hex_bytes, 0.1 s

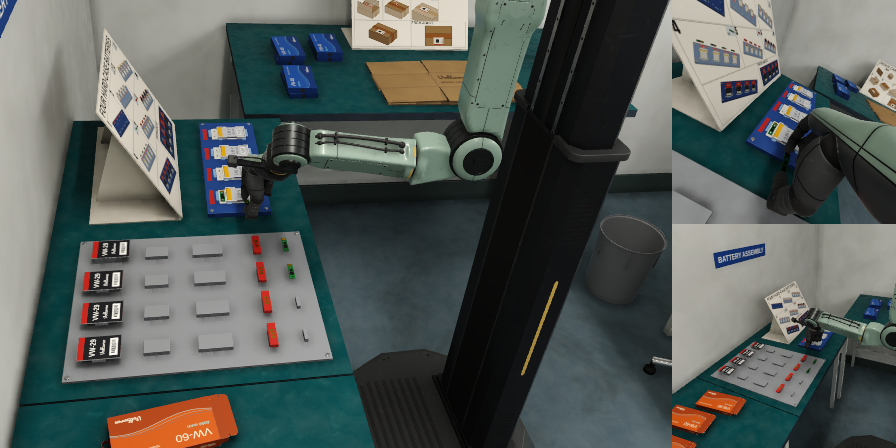R -110 870 1227, -20 98 -4, -20 0 98, 21, tips 22 28 129, 23 83 131, 8 52 83, -13 50 73. Base. Camera 911, 6 59 81, 100 -9 0

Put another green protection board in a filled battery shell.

84F92880B7F37DD7F4D73800800800800800800800800800800800800800800800
